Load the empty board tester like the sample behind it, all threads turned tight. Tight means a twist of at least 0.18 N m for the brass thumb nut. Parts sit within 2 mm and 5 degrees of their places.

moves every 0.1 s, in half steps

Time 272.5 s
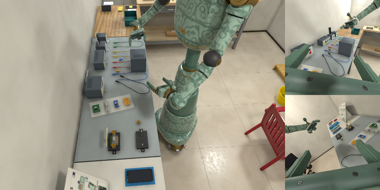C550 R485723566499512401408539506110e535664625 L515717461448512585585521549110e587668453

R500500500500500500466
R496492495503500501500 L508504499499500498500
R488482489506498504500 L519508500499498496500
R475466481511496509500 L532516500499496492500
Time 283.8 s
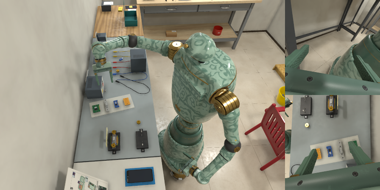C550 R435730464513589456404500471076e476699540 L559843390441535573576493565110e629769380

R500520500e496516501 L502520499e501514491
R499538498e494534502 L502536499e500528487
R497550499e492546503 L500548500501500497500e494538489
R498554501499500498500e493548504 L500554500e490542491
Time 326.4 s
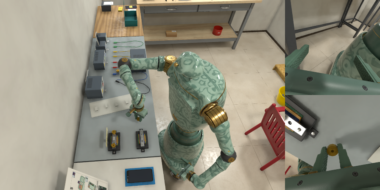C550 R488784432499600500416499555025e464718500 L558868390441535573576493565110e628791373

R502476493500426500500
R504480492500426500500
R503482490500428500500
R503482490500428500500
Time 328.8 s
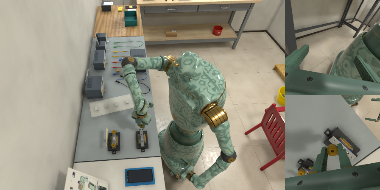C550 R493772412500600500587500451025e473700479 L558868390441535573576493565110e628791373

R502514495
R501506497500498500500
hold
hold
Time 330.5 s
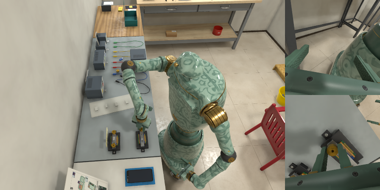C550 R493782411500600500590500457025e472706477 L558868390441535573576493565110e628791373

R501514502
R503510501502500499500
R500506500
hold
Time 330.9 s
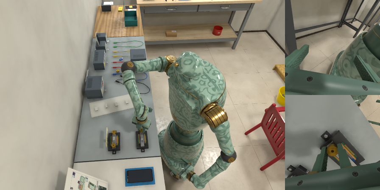C550 R494785411500600500590500457024e472707477 L559868390441535573576493565110e628791373

hold
R500502500500530500500
R501502502500562500500
R501502502500588500500
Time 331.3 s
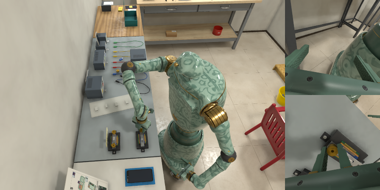C550 R494785411500600500579500439024e472708477 L559868390441535573576493565110e628791373

R501502502500604500500
R501502502500612500500
R500502500500612500500e493524504
R500502500500612500500
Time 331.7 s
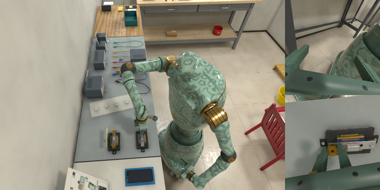C550 R494785411500600500513500401024e471711478 L558868390441535573576493565110e628791373

R502502499500614500500
R502502499500614500500
R502502499500614500500
R502502499500614500500
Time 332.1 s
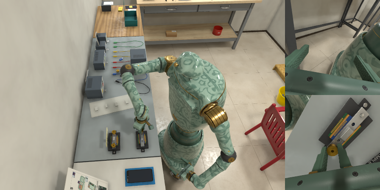C550 R494785411500600500444500417024e470715478 L558868390441535573576493565110e628791373

R502502499500612500500
R500502500500612500500
R500502500500614500500
R500502500500614500500
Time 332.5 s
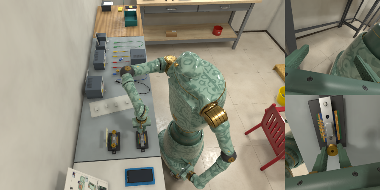C550 R494785411500600500400500495024e470719479 L559868390441535573576493565110e628791373

R500502500500614500500e498532501
R500502500500614500500
R499502498500612500500
R499502498500612500500
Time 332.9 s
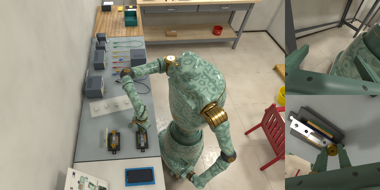C550 R493785411500600500428500570024e469724479 L559868390441535573576493565110e628791373

R499502498500614500500
R500502500500614500500
R500502500500610500500
R500502500500584500500
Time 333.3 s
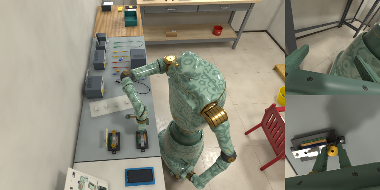C550 R493785411500600500492500600024e469730479 L558868390441535573576493565110e628791373

R499502498500554500500
R499502498500540500500
R499502498500538500500
R500502500500538500500
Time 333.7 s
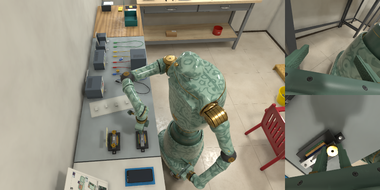C550 R493785411500600500536500593024e470732479 L559868390441535573576493565110e628791373

R498502501500538500500
R498502501500538500500
R500502500500538500500
R500502500500540500500
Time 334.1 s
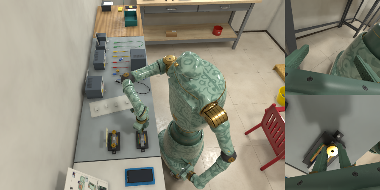C550 R493785411500600500559500580024e470734479 L559868390441535573576493565110e628791373

R500502500500538500500e503520501
R498502501500538500500
R498502501500544500500
R498502501500568500500
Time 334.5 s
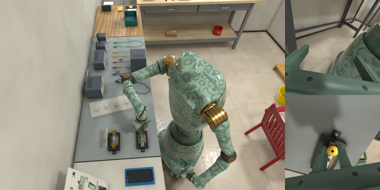C550 R493785411500600500580500560024e470737479 L559868390441535573576493565110e628791373

R498502501500592500500
R500502500500594500500
R500502500500574500510
R498502501500516500500
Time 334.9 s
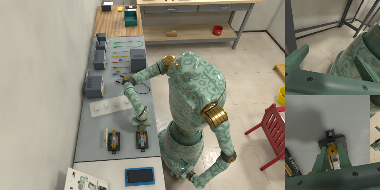C550 R493785411500600500600500503034e471742479 L558868390441535573576493565110e628791373

R500502500500458500500
R500498500500416500500
R503498501499396498500
R500498500499390498500
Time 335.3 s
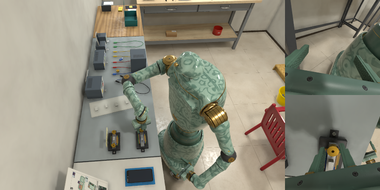C550 R493785411500600500591500542034e470738479 L558868390441535573576493565110e628791373

R500498500500388500500
R500498500498388501500
R501498502499386498500e497476503
R501498502500386500500
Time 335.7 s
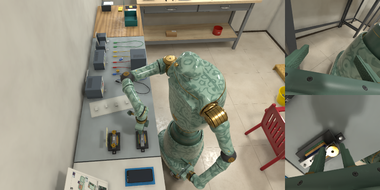C550 R493785411500600500520500598034e469731480 L558868390441535573576493565110e628791374

R500498500500388500500
R502498499500388500500
R500498500499388498500
R501500502499388498500
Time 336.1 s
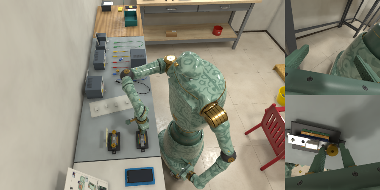C550 R493785411500600501441500581034e469725479 L558868390441535573576493565110e628791374

R500500500498388501500
R502498499498386501500
R502498499500386500500
R501498502500388500500
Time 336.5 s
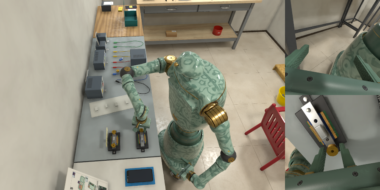C550 R494785411500600500401500510034e470719479 L558868390441535573576493565110e628791374

R500498500499388498500
R500498500499388498500
R500498500500388500500e502486499
R503498501500386500500
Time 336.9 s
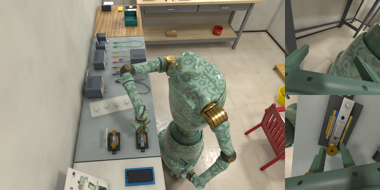C550 R493785411500600500425500434034e470715478 L558868390441535573576493565110e628791374

R503500501500386500500
R500500500500386500500
R500498500500388500500
R500498500499388498500
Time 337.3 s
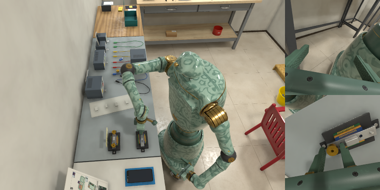C550 R493785411500600500499500400034e471711477 L558868390441535573576493565110e628791373

R500498500499388498500
R501498502500388500500
R502498499498390501500
R500498500498402501500
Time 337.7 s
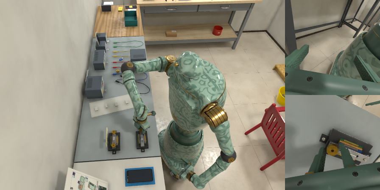C550 R493785411500600500572500431034e472708477 L558868390441535573576493565110e628791373

R501500502500422500466
R501500502500456500500
R500498500500484500500
hold
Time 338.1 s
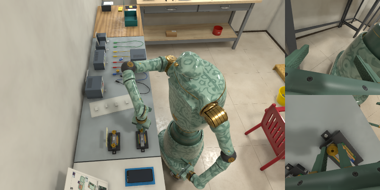C550 R494785411501600500592499462025e472707477 L558868390441535573576493565110e628791374

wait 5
R499498498
hold
hold
R499498498500530500500
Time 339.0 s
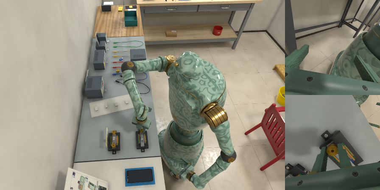C550 R494785411500600500592500460025e472707477 L558868390441535573576493565110e628791374

R499498498500564500500
R499498498500590500500
R499498498500604500500
R499498498500612500500e493522504
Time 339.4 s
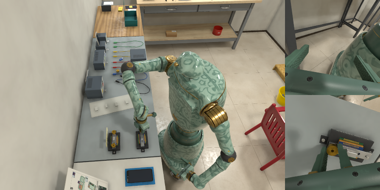C550 R494785411501600500547500412025e472709477 L558868390441535573576493565110e628791374

R499498498500614500500
R499498498500616500500
R499498498501616502500
R499498498501614502500
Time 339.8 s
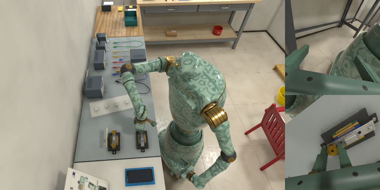C550 R494785411500600500466500406025e471713478 L558868390441535573576493565110e628791373

R499498498500614500500
R499498498500614500500
R499498498500616500500
R499498498500616500500
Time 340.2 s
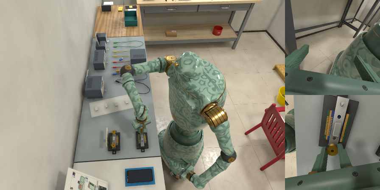C550 R494785411500600500408500462025e470716478 L559868390441535573576493565110e628791373

R499498498500614500500
R499498498500614500500
R499498498500614500500
R499498498500616500500e497530503
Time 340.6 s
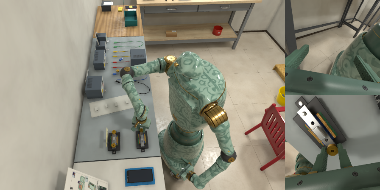C550 R494785411500600500409500542025e470720479 L558868390441535573576493565110e628791373

R499498498500616500500
R499498498500616500500
R499498498500610500500
R500498500500584500500
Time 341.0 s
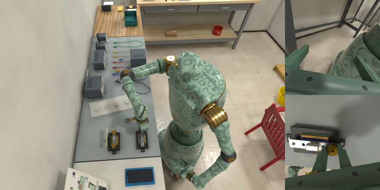C550 R493785411501600500460500591024e469726479 L558868390441535573576493565110e628791373

R502500499498556501500
R502500499500542500500
R502500499500538500500
R502500499500538500500
